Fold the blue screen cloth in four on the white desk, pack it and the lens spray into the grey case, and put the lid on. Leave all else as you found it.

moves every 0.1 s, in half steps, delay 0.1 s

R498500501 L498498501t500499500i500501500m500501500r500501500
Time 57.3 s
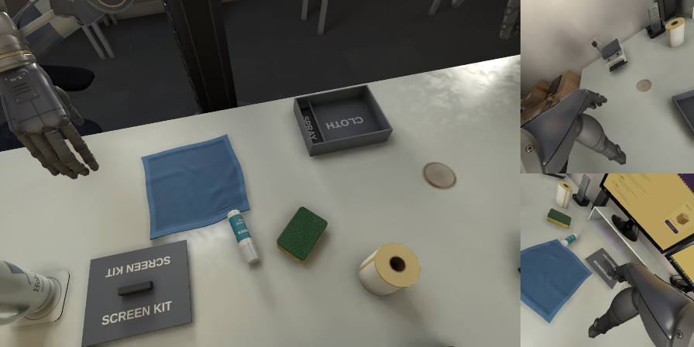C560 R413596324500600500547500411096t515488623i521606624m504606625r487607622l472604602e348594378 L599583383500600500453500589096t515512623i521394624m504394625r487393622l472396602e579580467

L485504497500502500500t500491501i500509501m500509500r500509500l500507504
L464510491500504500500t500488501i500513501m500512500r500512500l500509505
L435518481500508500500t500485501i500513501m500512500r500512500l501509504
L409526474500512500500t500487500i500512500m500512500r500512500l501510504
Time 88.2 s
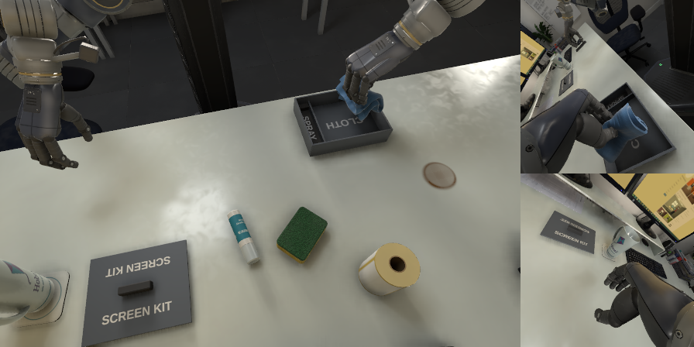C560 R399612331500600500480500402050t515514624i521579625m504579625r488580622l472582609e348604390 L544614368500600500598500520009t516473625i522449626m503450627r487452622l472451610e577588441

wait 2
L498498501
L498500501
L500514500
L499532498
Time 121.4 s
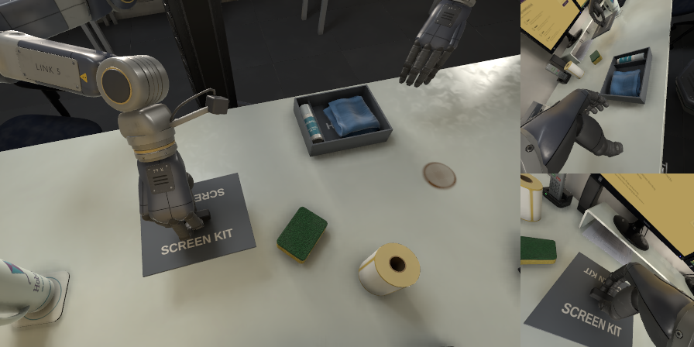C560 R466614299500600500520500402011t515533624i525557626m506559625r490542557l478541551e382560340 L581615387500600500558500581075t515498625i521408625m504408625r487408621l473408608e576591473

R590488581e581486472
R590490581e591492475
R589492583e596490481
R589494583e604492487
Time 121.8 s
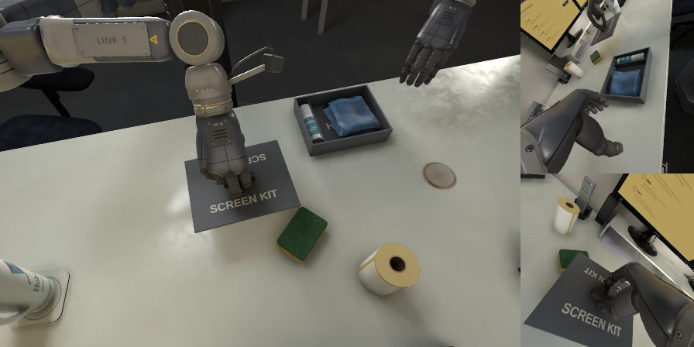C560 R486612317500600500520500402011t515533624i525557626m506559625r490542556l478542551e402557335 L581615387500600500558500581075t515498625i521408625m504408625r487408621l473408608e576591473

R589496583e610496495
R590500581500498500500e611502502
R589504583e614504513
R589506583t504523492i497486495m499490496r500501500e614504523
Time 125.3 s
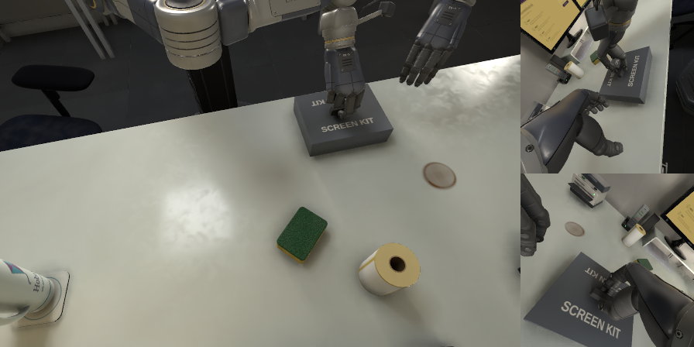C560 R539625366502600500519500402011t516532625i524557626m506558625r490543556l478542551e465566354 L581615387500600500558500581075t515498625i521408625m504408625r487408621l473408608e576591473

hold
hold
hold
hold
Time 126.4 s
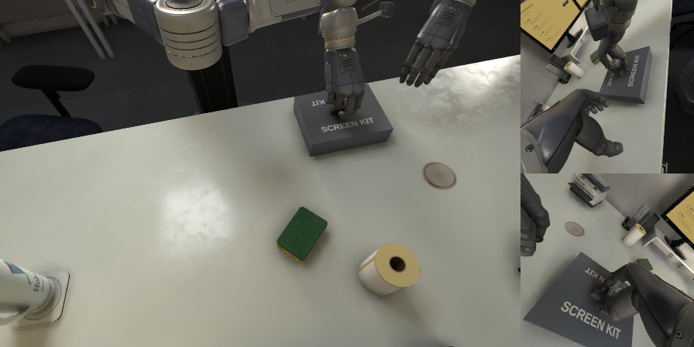C560 R539626366501600501519500402016t515529625i524560626m506560625r490543556l478542551e465566354 L581615387500600500558500581075t515498625i521408625m504408625r487408621l473408608e576591473

Rt500492499i499511499m500510500r500500504l501498505
Rt500495499r500499504l500499504
Ri500504500r500499503l501498504
Rr500497504l501499504
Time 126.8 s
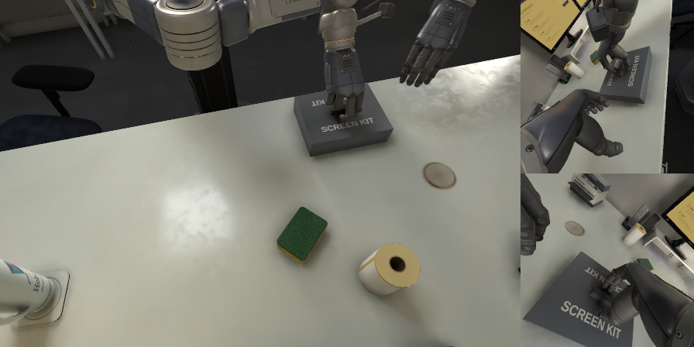C560 R539626366501600501519500402034t515522624i523571625m506570625r490542560l478540555e465566354 L581615387500600500558500581075t515498625i521408625m504408625r487408621l473408608e576591473

Rr500498505l501500504
R498496501r500499503
Rt500501501r500500502
R498496501l500500501
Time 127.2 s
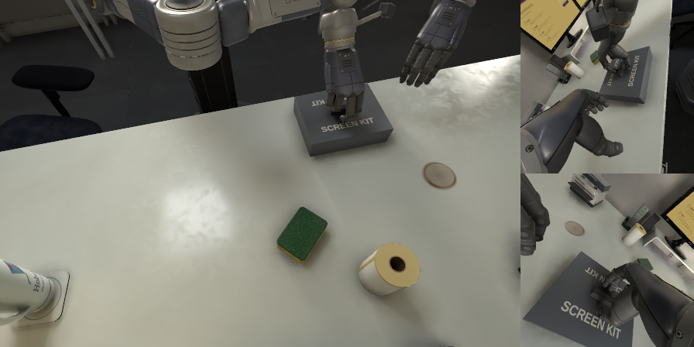C560 R539625366501600501519500402035t515522624i523572625m506571625r490540565l479539559e465566354 L581615387500600500558500581075t515498625i521408625m504408625r487408621l473408608e576591473

R497492500
R497484500
R496472501
R495460504
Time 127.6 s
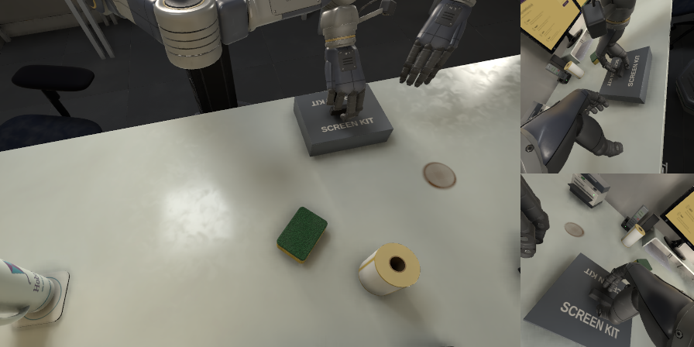C560 R539623366501600501519500402034t515523625i523572625m506571625r490540566l479539560e464565354 L581615387500600500558500581075t515498625i521408625m504408625r487408621l473408608e576591473

R493446511e497468503
R488430520e501460507
R484420528e499458508
R480418532e498456510
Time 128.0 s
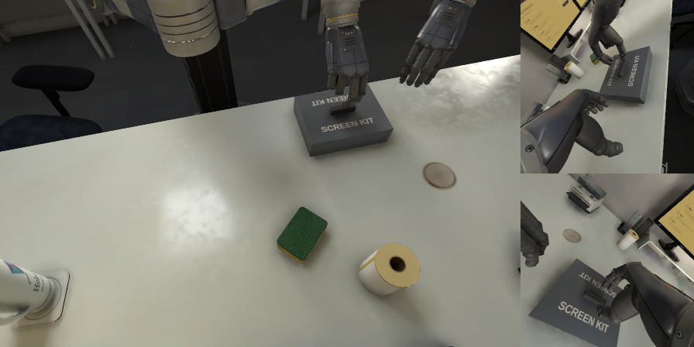C560 R538610369502600501519500402034t515523625i523572625m506571625r490540566l479539560e464557355 L581615387500600500558500581075t515498625i521408625m504408625r487408621l473408608e576591473

R483426530
R486442524
R491464515
R495484507
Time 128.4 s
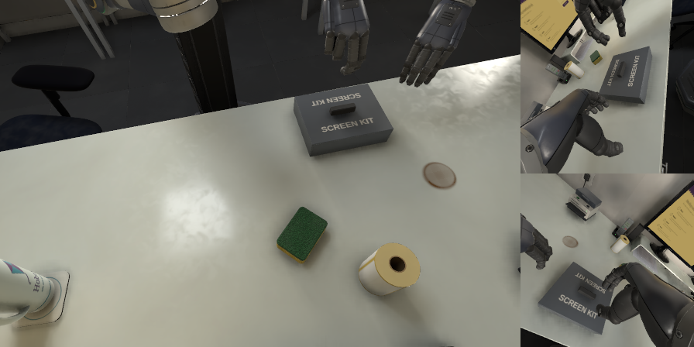C560 R535596374502600501519500402034t515523625i523572625m506571625r490540566l479539560e464550357 L581615387500600500558500581075t515498625i521408625m504408625r487408621l473408608e576591473

hold
hold
hold
hold
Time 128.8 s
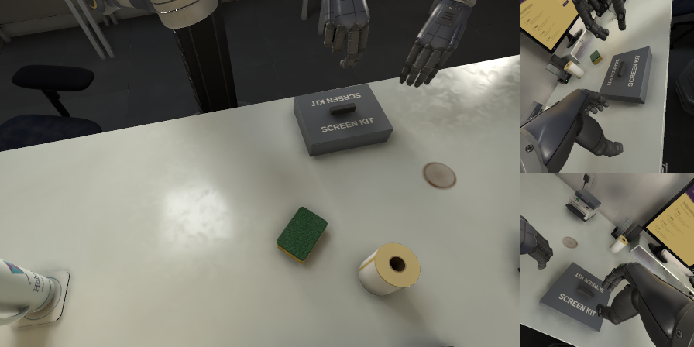C560 R534595375501600501519500402034t515523625i523572625m506571625r490540566l479539560e464550357 L581615387500600500558500581075t515498625i521408625m504408625r487408621l473408608e576591473

hold
hold
hold
hold
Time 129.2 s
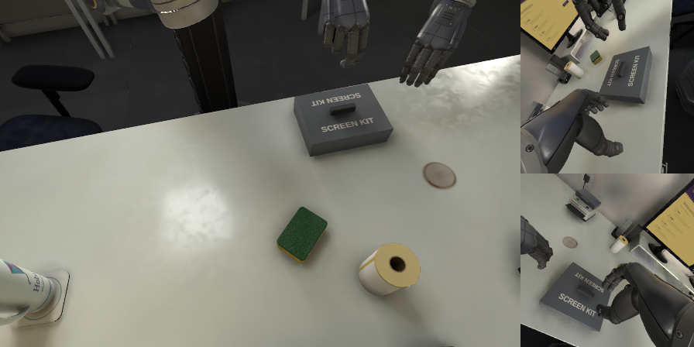C560 R534595375501600501519500402034t515523625i523572625m506571625r490540566l479539560e464550357 L581615387500600500558500581075t515498625i521408625m504408625r487408621l473408608e576591473

hold
hold
hold
hold
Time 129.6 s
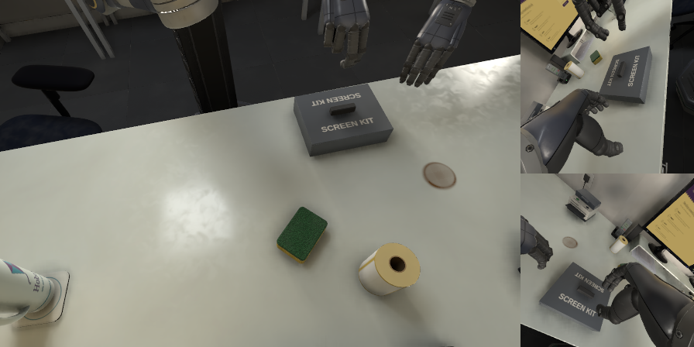C560 R534595375501600501519500402034t515523625i523572625m506571625r490540566l479539560e464550357 L581615387500600500558500581075t515498625i521408625m504408625r487408621l473408608e576591473

done
